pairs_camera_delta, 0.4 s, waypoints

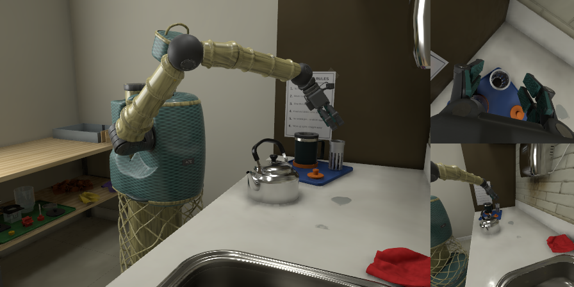R 467 -82 1380, 59 80 11, -10 21 -97, 80. Camera 407, 0 -98 -21

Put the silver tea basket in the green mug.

position x=+5 y=+9 z=+1 rotation rx=+0.1 ry=+0.0 rz=+0.1
